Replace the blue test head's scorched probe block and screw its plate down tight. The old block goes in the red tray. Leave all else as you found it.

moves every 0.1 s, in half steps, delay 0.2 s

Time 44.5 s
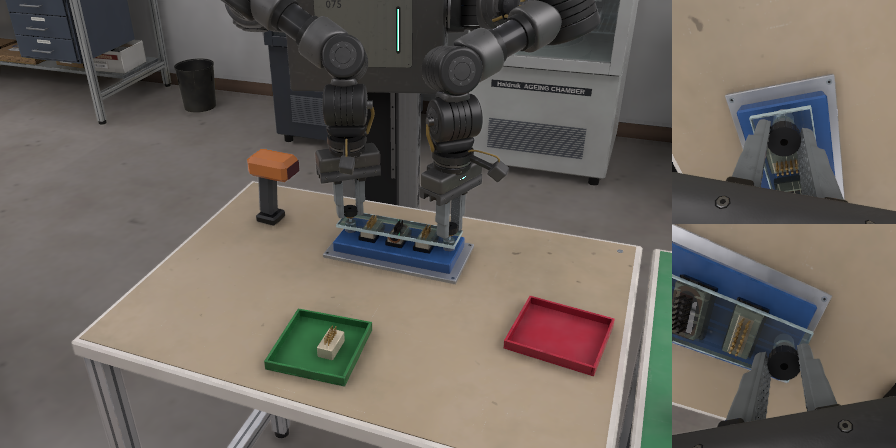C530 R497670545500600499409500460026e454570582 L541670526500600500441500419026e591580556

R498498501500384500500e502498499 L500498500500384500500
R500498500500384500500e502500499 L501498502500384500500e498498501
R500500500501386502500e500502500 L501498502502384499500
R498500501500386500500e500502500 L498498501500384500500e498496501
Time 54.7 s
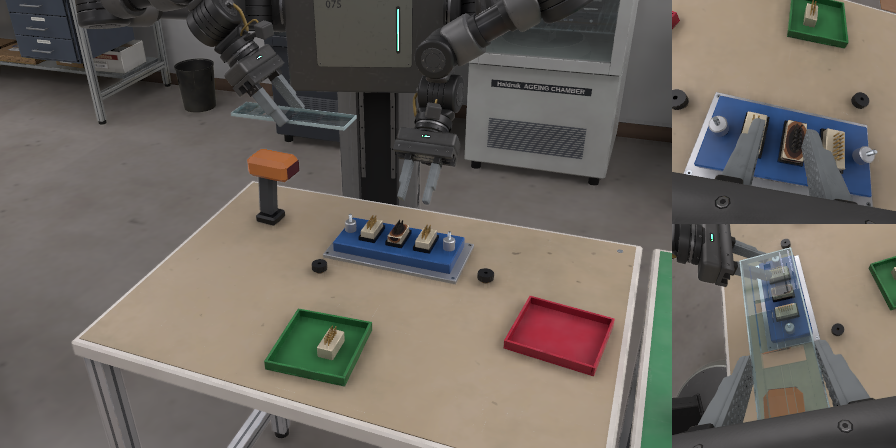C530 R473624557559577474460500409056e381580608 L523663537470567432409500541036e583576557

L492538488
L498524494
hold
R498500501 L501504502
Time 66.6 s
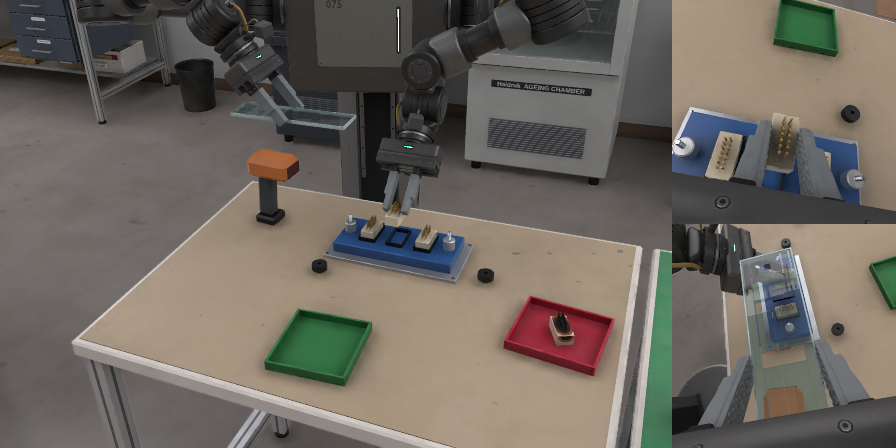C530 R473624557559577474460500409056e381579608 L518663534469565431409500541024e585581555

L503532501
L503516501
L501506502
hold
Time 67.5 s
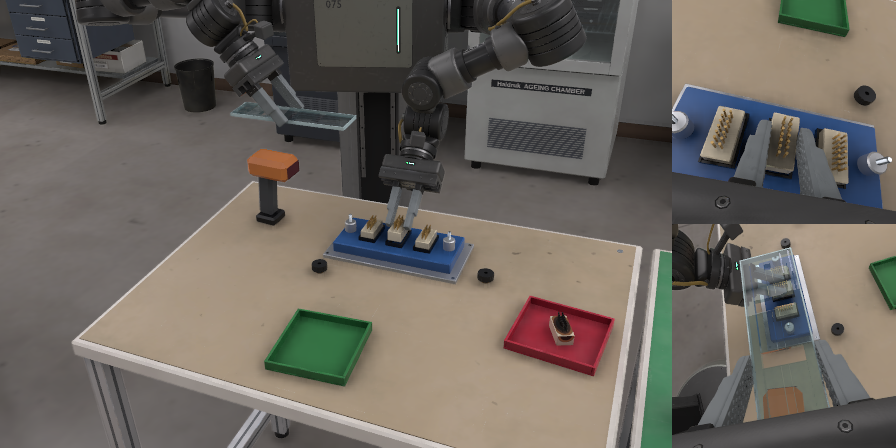C530 R473624556559577474460500409056e381579608 L519671534469566431409500541024e585588554

L500510500
L501510502
L500514500
L499494498500500500500
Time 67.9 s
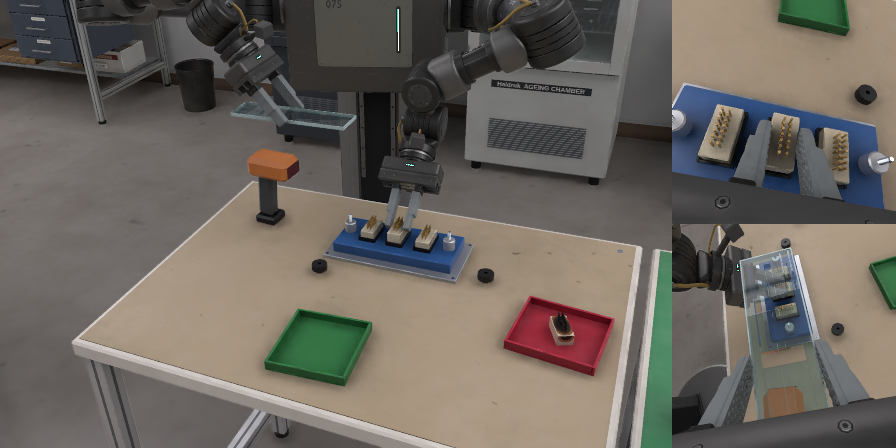C530 R473624556559577474460500409056e381579608 L519672534469566431409500541024e585590554

hold
L498492501
hold
hold
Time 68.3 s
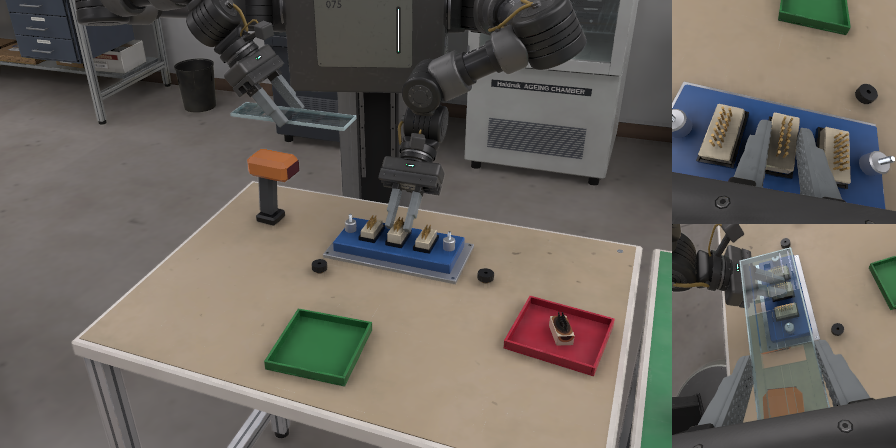C530 R473624556559577474460500409056e381579608 L519672534470566431409500541024e585589554

hold
L501498502
hold
hold
L500498500
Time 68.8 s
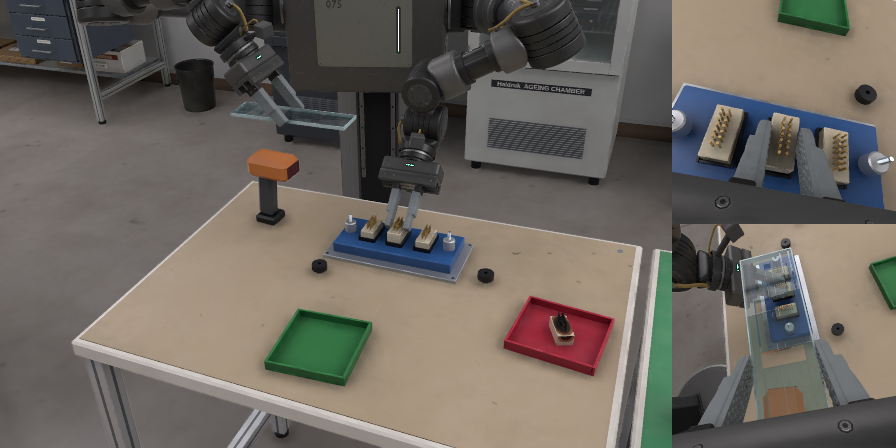C530 R473624556559577474460500409056e381579608 L518672534469566431409500541024e584589554

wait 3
L500500500
L500504500
L500506500
L500508500
L500512500
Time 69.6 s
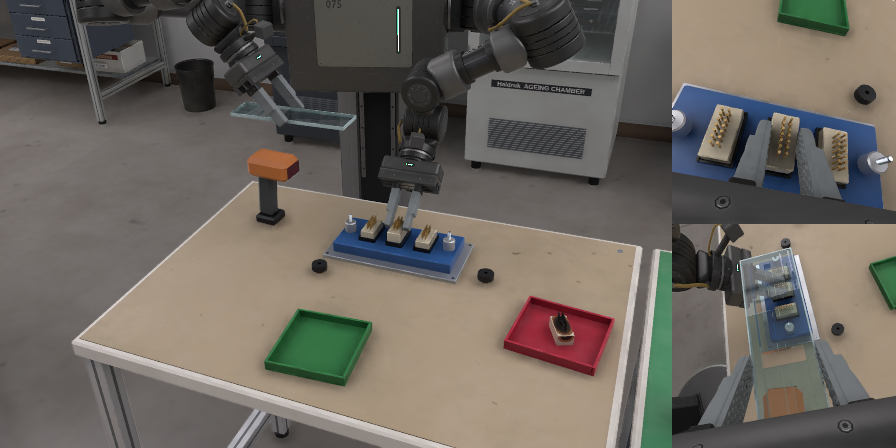C530 R473624556559577474460500409056e381579608 L518672534469566431409500541024e585589554

L500512500
hold
hold
hold
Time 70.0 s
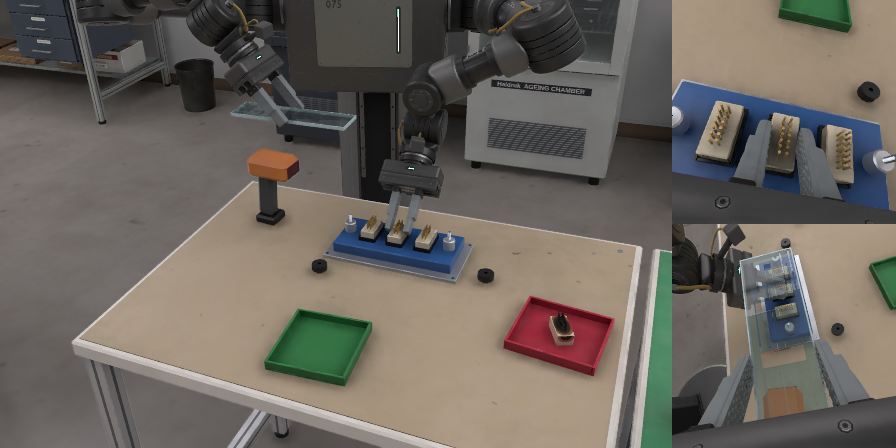C530 R473624556559577474460500409056e381579608 L519674534469566431409500541024e585591554

L500504500502500499511
hold
hold
hold
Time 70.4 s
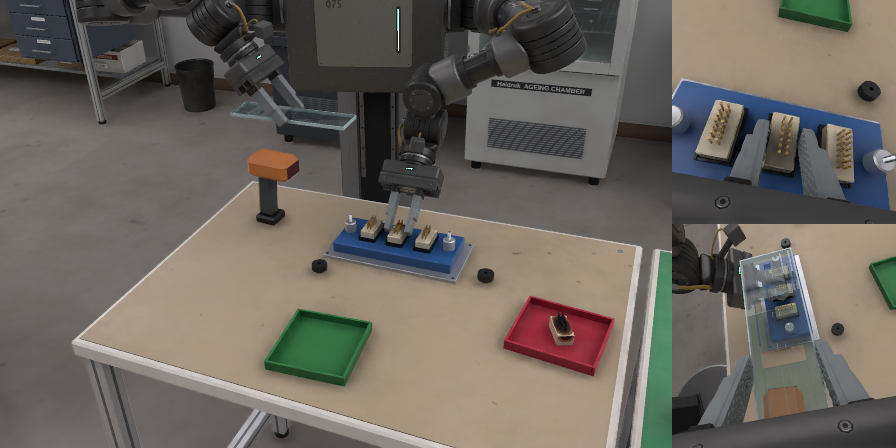C530 R473624556559577474460500409056e381579608 L518674534470566431409500541035e585592554

L500494500
L500478500
L502460499500500500513
L512452492506494500500
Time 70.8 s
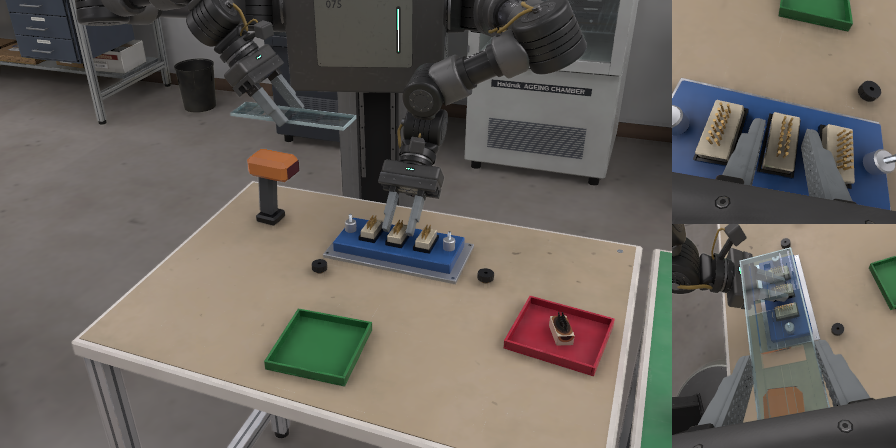C530 R473624556559577474460500409056e381579608 L518672534470566431409500541035e585590554

L526454483515486500500
L539472473521478501500
L546490468526474502500
L550502465528472502500e537482511
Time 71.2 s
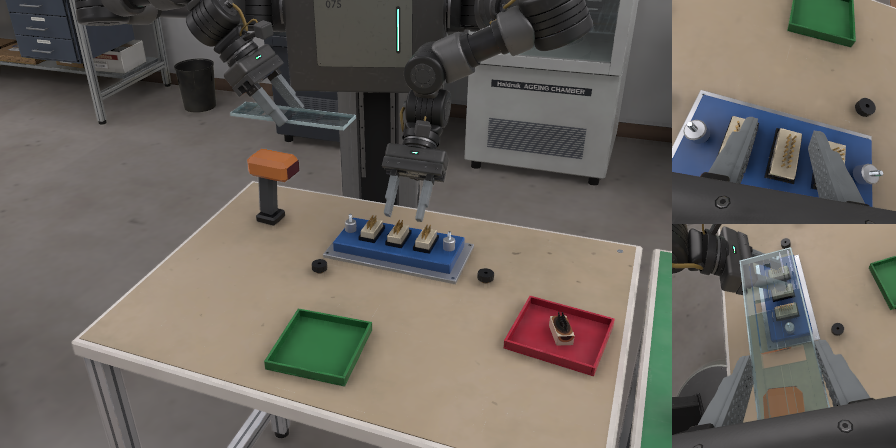C530 R473624556559577474460500409056e381579608 L523664531475572435405496532048e590581556

L548502466526472502500
L546500468526472502500
R502500499 L546500468528472502500
R515506493 L548500468528472502500
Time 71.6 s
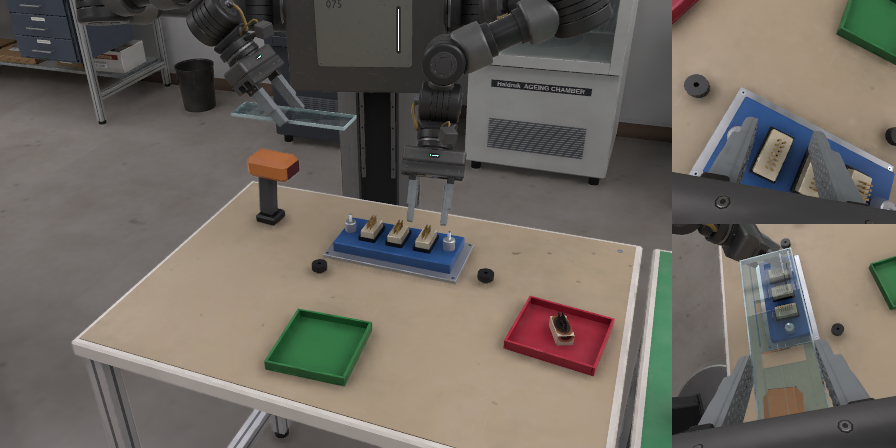C530 R473624556559577474460500409056e381579608 L533664524486583446401491511048e597578558

R533514485 L548502468528472502500
R553526476 L546502468525474500500
R568536470 L545504469528472502500
R576544467 L542510474528472502500
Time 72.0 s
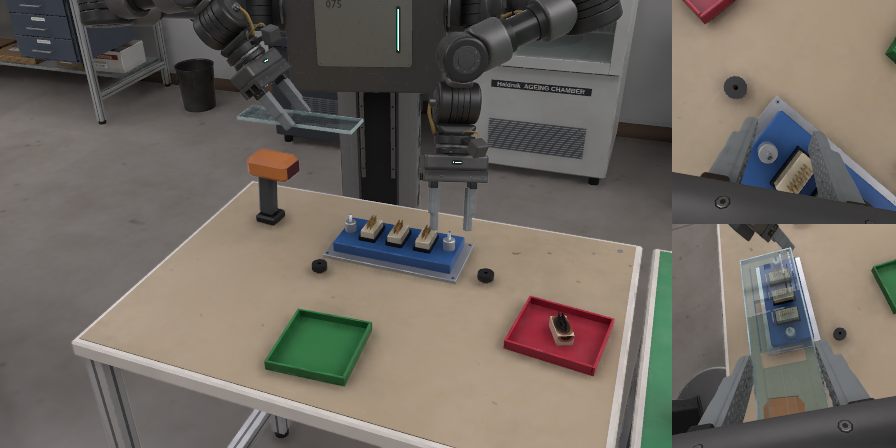C530 R479627554559577474460500408056e386580603 L543664517494592462401489489048e601578559

R579548466 L537518478526472502500
R579554466 L532528481525472500500
R577558467 L529536484527472500500
R572564468 L522542489525474500500
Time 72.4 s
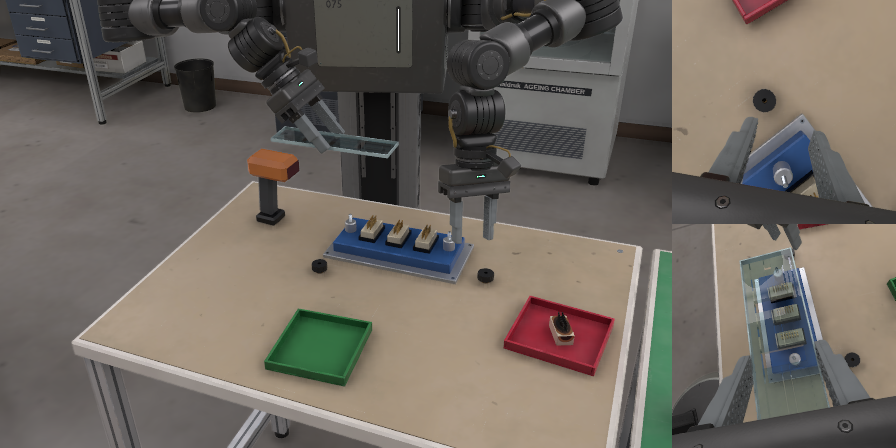C530 R496637546559577475460500408056e400585591 L551668512499598480406492467048e600581558

R568568470 L517544493523476501500
R564572471 L511536494518482503500
R560572472e563540473 L507524496513488500500
R551568477 L504512499506494500500e484502497
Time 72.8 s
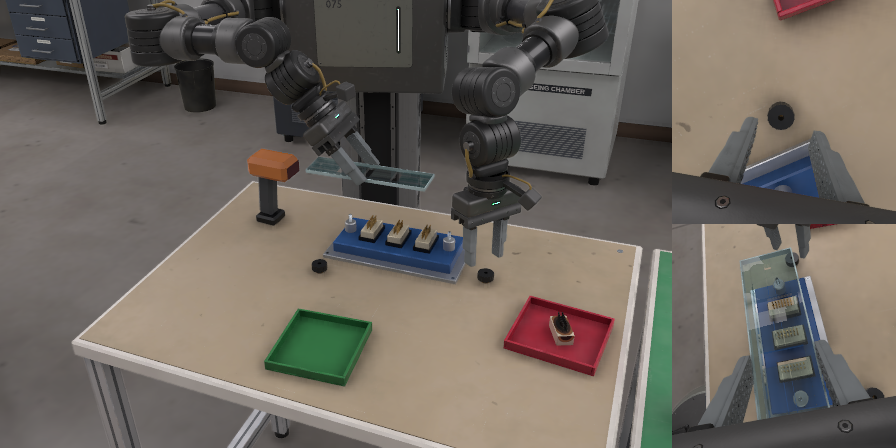C530 R510651540559577475460501408056e413595583 L555676510500600497413498451048e594588555

R541558483 Le496496499
R524546490
R511536496
R501530497
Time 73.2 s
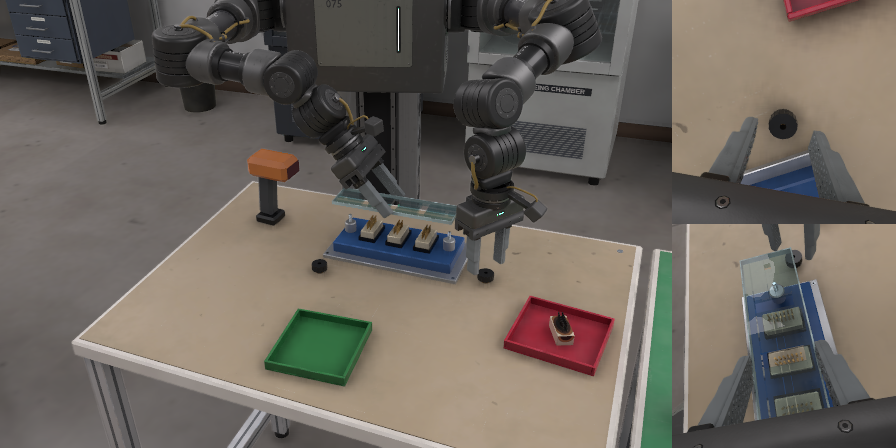C530 R519665536559577474460500409056e423602580 L555678510500600500414500449048e592588555

R500524500
R501514502
R501504502
hold
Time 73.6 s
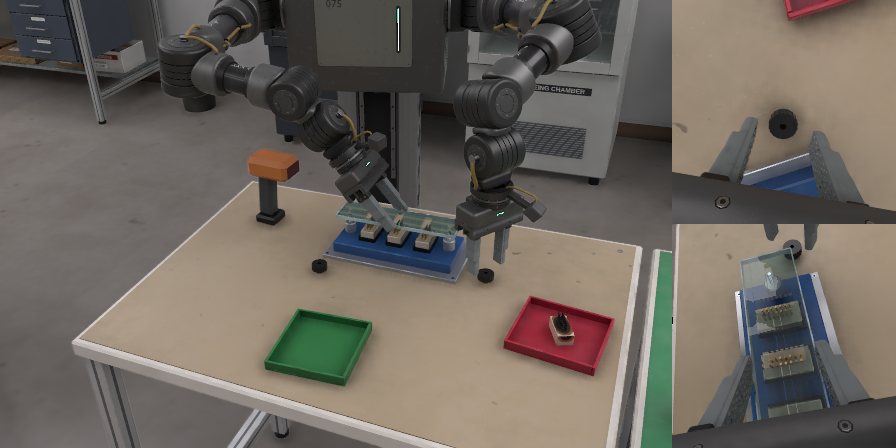C530 R520669536559577474460500409056e423605580 L555678510500600500414500449048e592588555

hold
R498502501
R497504499
R497508499
R500508500
R500508500
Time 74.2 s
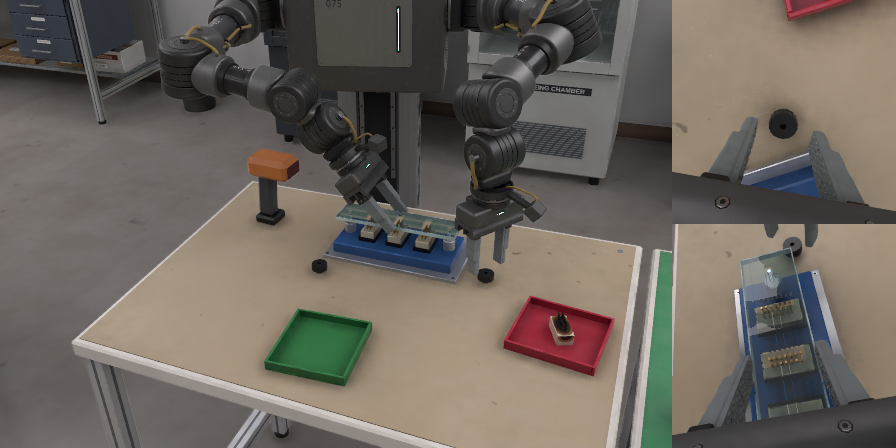C530 R519670536559577474460500409056e423606580 L555678510500600500414500449048e592588555

R500508500
R500510500
R501510502
R501508502
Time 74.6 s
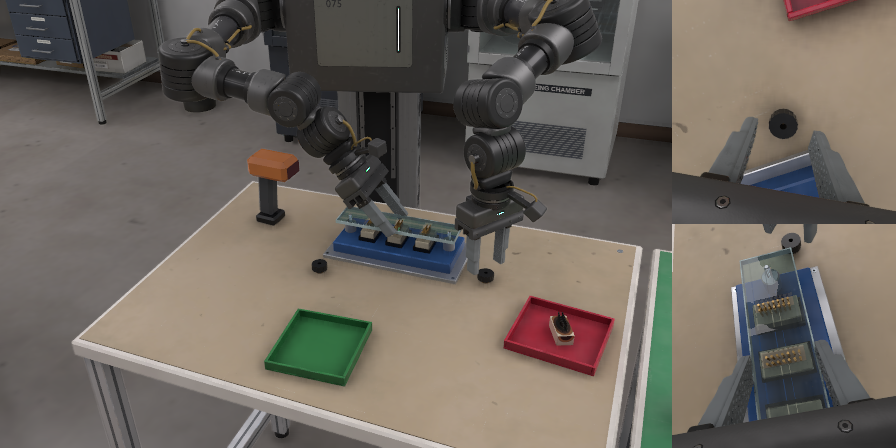C530 R519672536559577474460500409056e424607580 L555678510500600500414500449048e592588555

R500508500
R500506500
hold
hold
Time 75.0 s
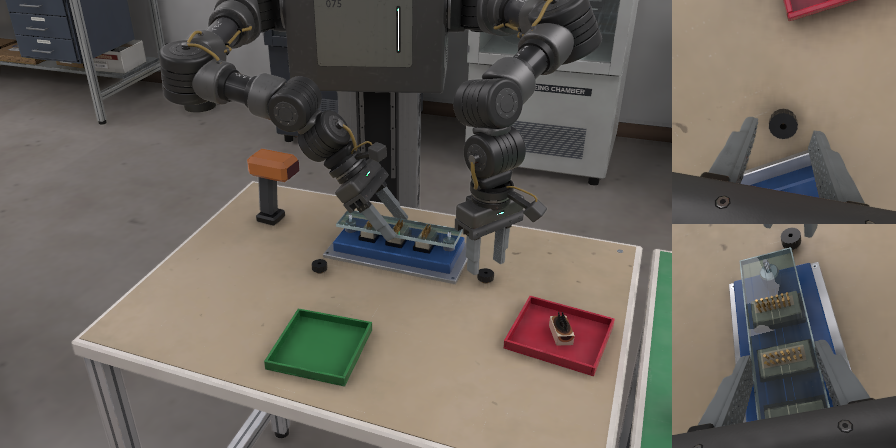C530 R519674536559577474460500409056e424609580 L555678510500600500414500449048e592588555

hold
R500502500500500500514
hold
hold
hold
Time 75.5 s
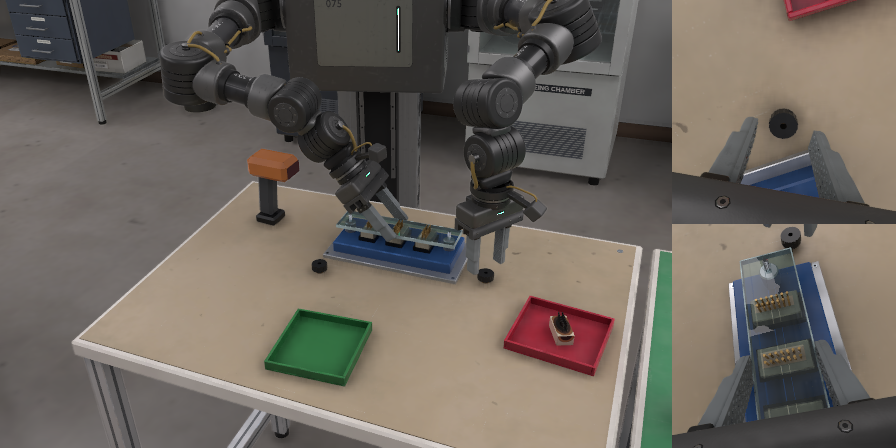C530 R519674536559577474460500409065e424609580 L555678510500600500414500449048e592588555

R500496500
R500482500
R496466499501500502478
R479458494501496510500
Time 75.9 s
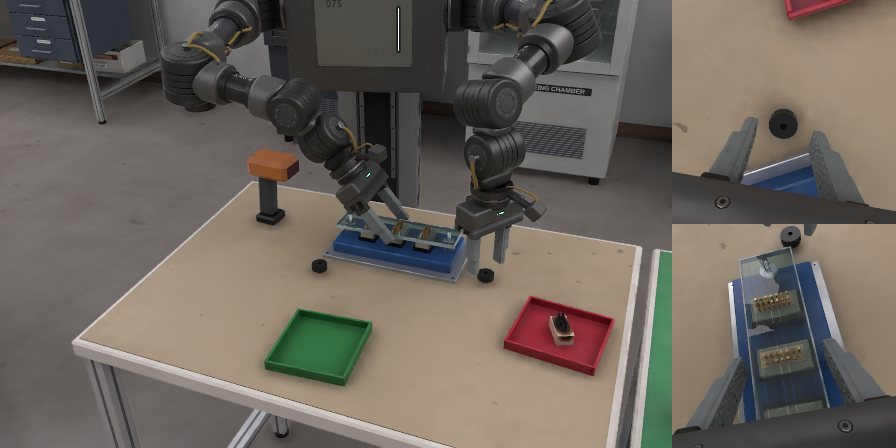C530 R519674536559577474460500409070e424608580 L555678510500600500414500449048e592588555

R460464486504492518500
R443476479506488525500
R433490475508486531500
R428496473509484533500
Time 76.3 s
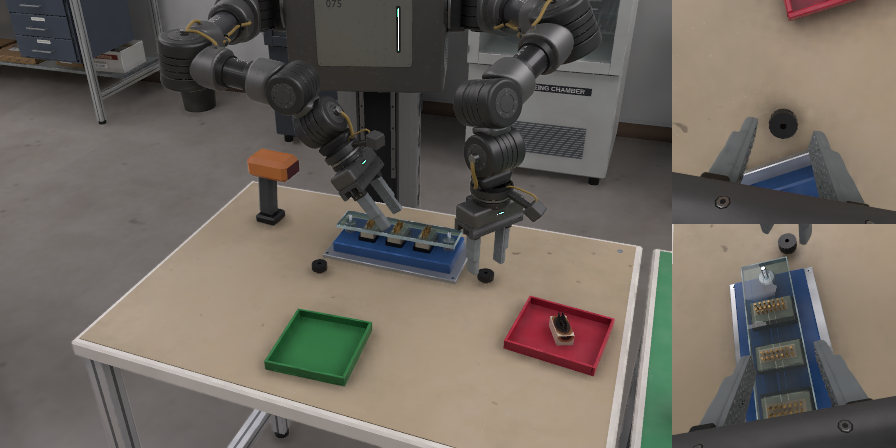C530 R514666534553582477463498407048e425598580 L555678510500600500414500449048e592588555

R428498473510484532500
R431502476508484531500
R434508477508486531500
R439522480509486533500
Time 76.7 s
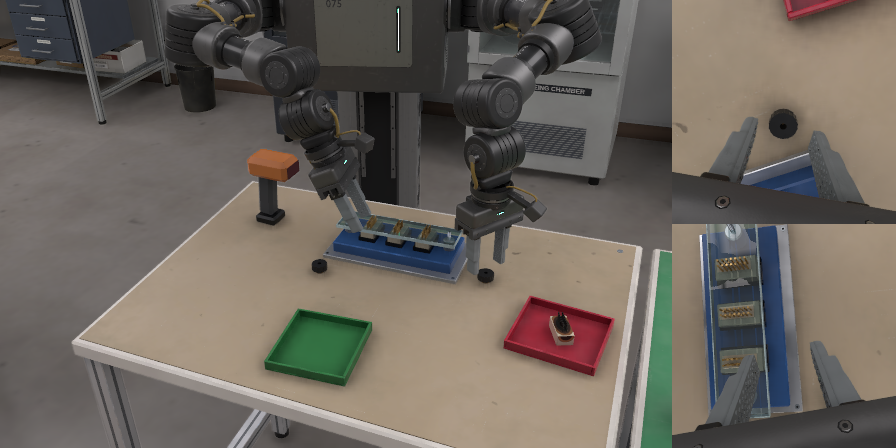C530 R499665528535593488474497403048e432588579 L555678510500600500414500449048e592588555

R448532483509486533500
R460544488508486531500
R467550490507486529500
R477544493505490522500
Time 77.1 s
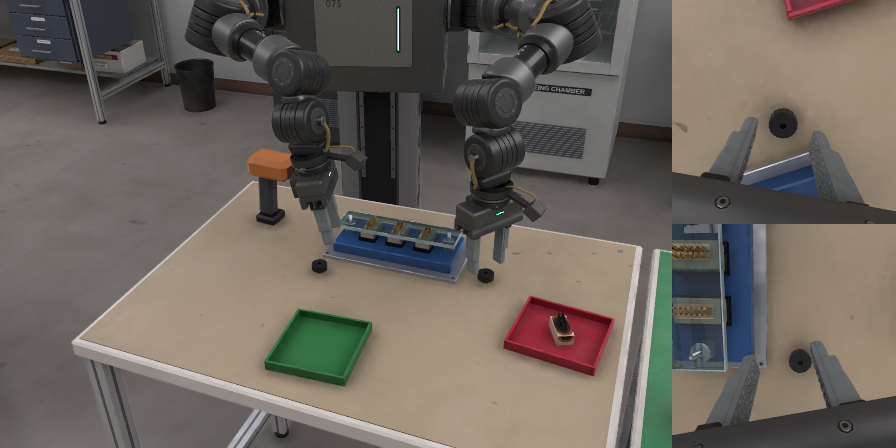C530 R487670524514599497485499401048e447586578 L555678510500600500414500449048e592588555

R486530496502492514500
R491514499501496508500
hold
hold
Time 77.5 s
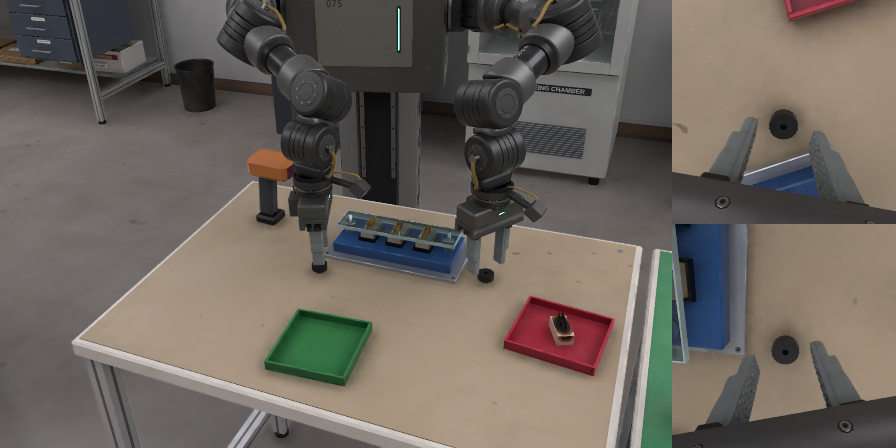C530 R483678523501600501493501400048e458591578 L555678510500600500414500449048e592588555

hold
R500510500500484500493 L501510502500484500493
R498520501500468500500 L501522502500466500500
R498526501500460500500 L502526499500458500500
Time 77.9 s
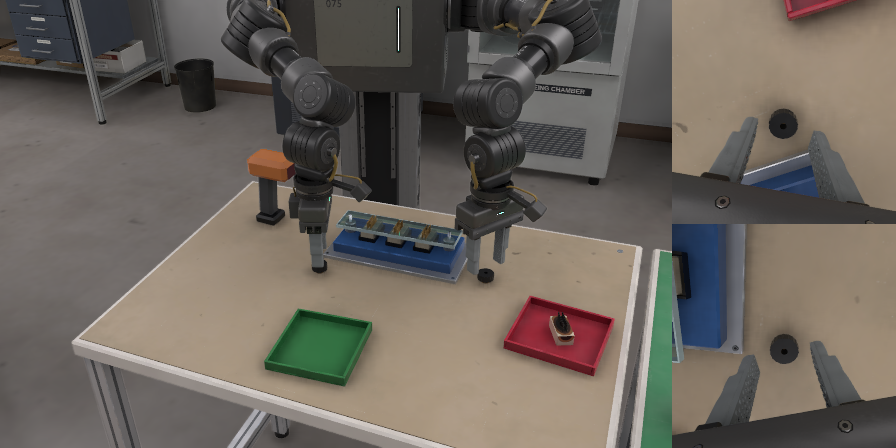C530 R483678523500600500494500400048e458591578 L555678510500600500415500448048e592589555

R498524501500458500500 L502524499500460500500
R498520501500460500500 L500518500500460500500
R498516501500462500500 L501518502500462500500
R500510500500476500500 L500510500500476500500
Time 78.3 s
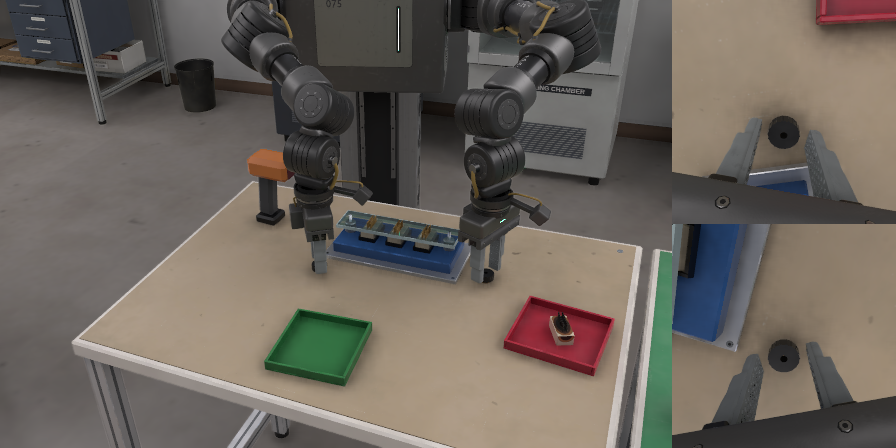C530 R482683523500600501522501402041e458593578 L555683510500600500433500426041e592594554

hold
hold
hold
R500498500498500501460 L498498501500500500460
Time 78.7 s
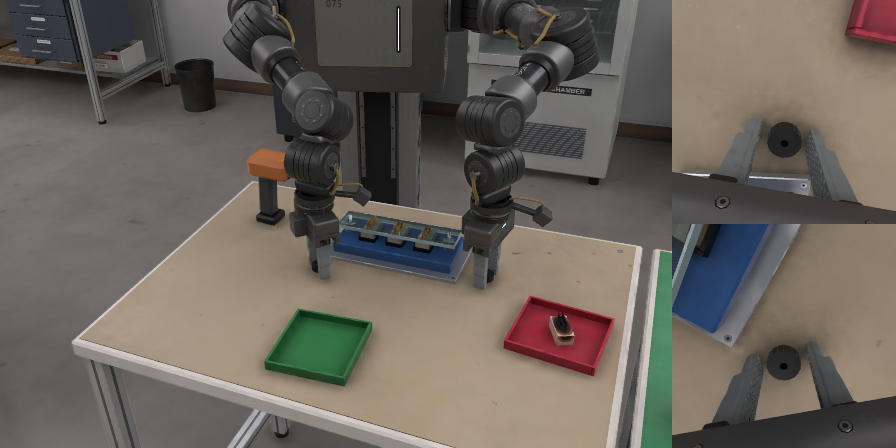C530 R482685523500600501536501407041e459593578 L555685510500600500444500417041e592596554

R500500500
hold
L500500500
hold
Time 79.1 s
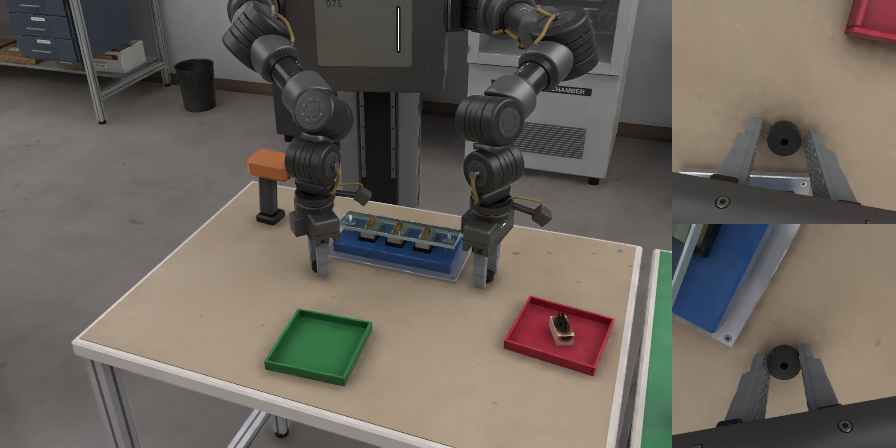C530 R482685523499600500536500407027e458593578 L555685510500600500444500417026e592596554

hold
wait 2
R501482502502492499500 L500482500500484500500
R501462502502482499500 L500458500500468500500e501462504
R500436500500476500500 L499428503500460500500e502436508
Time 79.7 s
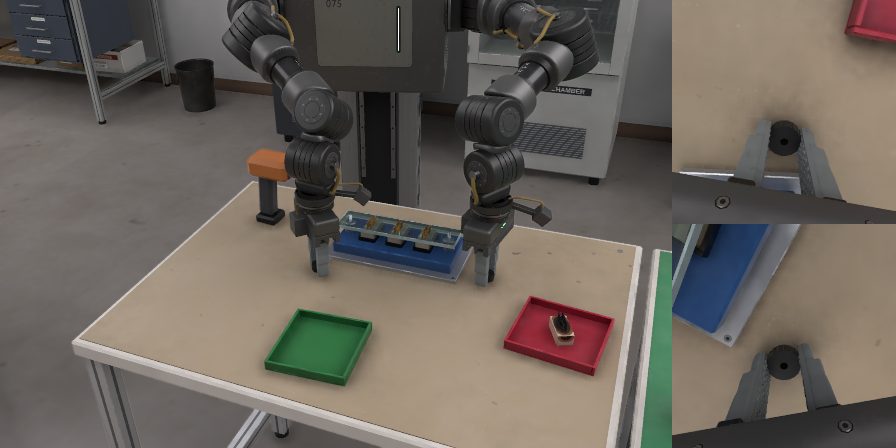C530 R482684523499600500538501407027e458592578 L555684510500600500448500415025e592595554

R502422506500476500500 L494410508500460500500e495422510
R511418522499476498500 L475418527500460500500e497430511
R527434544500476500500 L455442550502460499500e495444512
R541460562500476500500 L443470565502460499500e492464507
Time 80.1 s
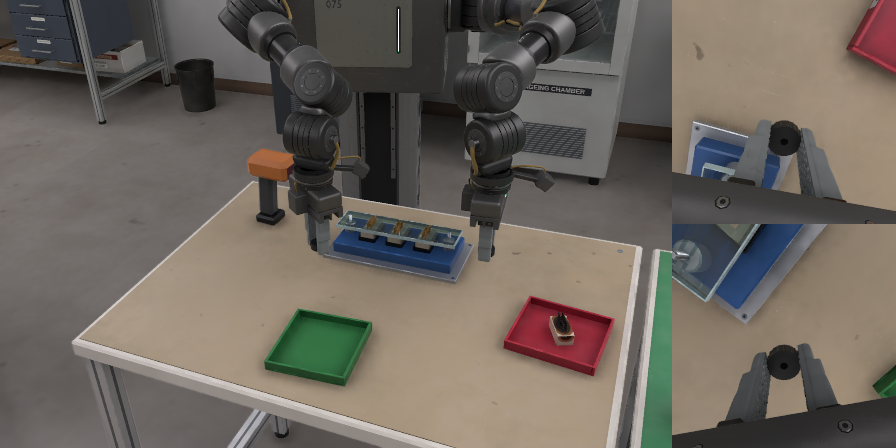C530 R483670524500600500553500415027e456580579 L553668512500600500474499403025e592581556

R550486576500476500500 L442492567502460499500e488486502
R552498576502476499500 L457510548500460500500e491500499
R545502567502476499500 L476520529500456500500e493504498
R532510548502476499500 L489516512500440500500e495506497
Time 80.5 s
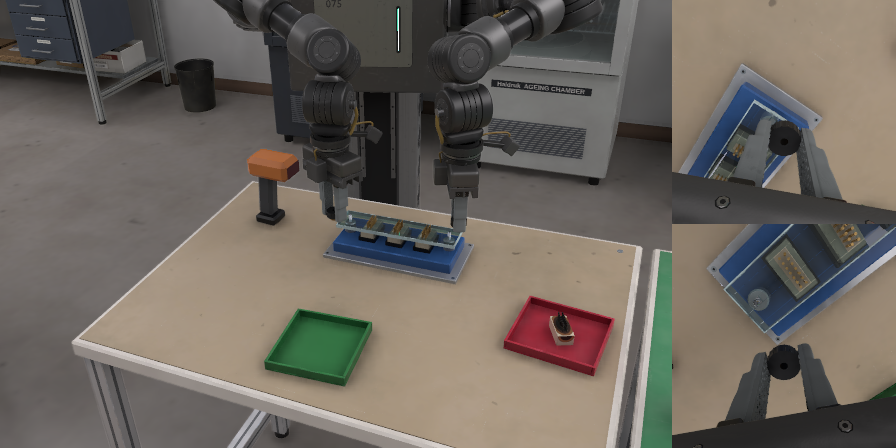C530 R493664539500600500567500426027e453570582 L542665524500600500503500400025e591577557

R519518525500478500500 L497508503500424500500e501512497
R507516510500486500500 L499502498501414502500e500500500
R501510502 L502502499501412502500
L500500500500414500500
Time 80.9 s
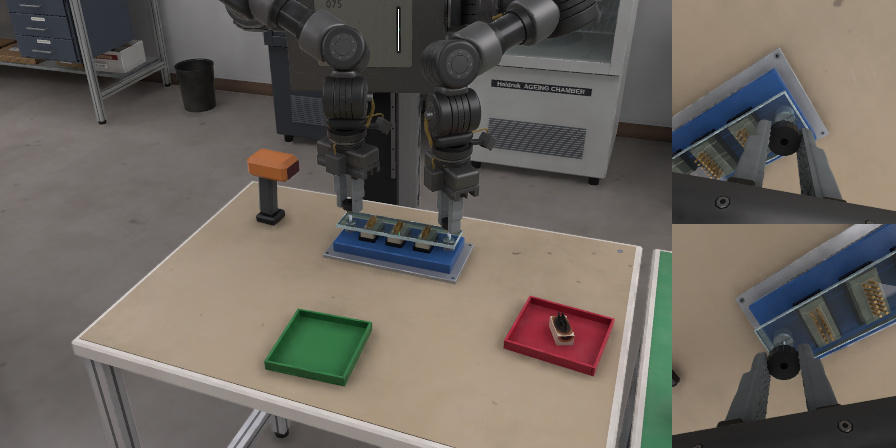C530 R498667545500600500577500437027e454570582 L541667526500600500551500414025e590578557

R498504501 L501502502500414500500e499508498
R500502500 L500502500502412499500e494496500
L498500501500418500500
L498500501500448500500
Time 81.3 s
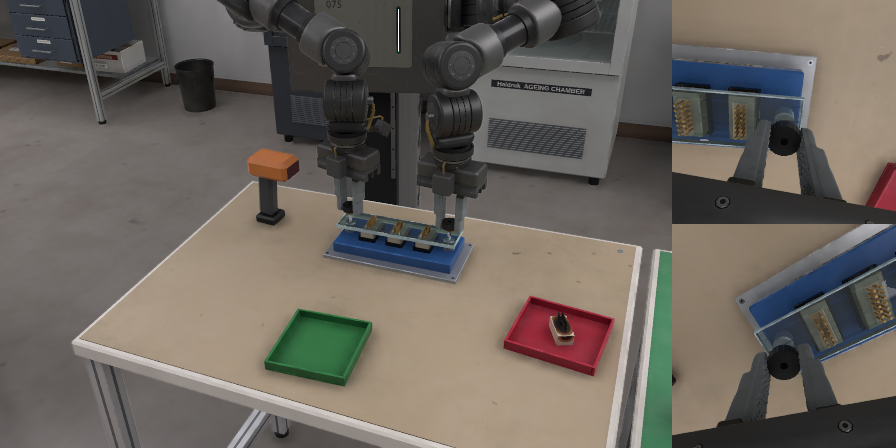C530 R497668545500600500577500437027e454570582 L541668526500600500592500461025e590578557

L501500502500480500500
L502500499500496500500
hold
hold
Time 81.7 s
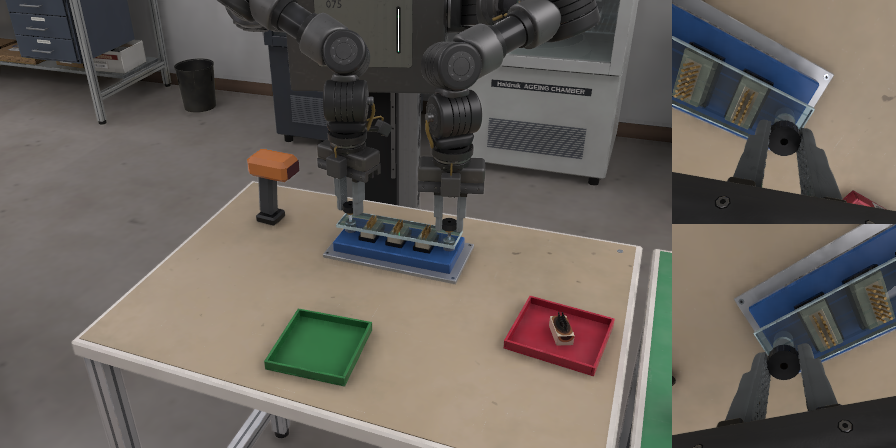C530 R498668545500600500577500437027e454570582 L541668526500600500599500484025e591579557

R498502501
R498504501 L500504500
R498506501 L500506500
R498508501 L500508500
R500510500 L500508500
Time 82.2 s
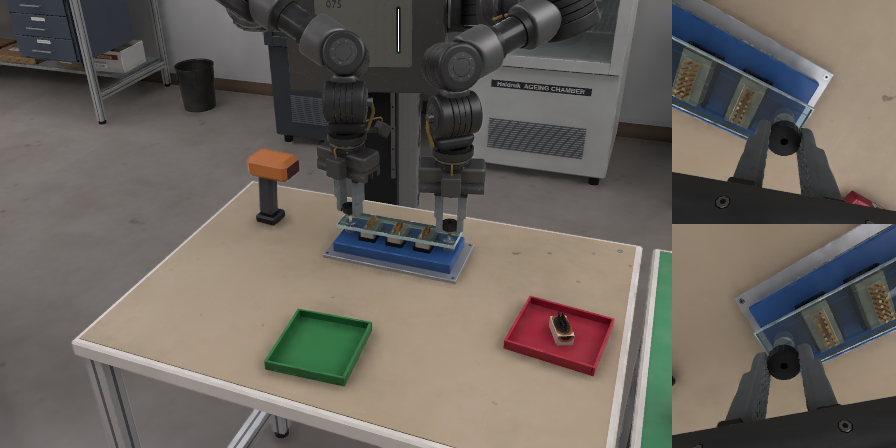C530 R497669545500600500577500437027e454571582 L541669526500600500599500483025e591580556

R500510500 L500508500
R500508500 L500506500
hold
hold
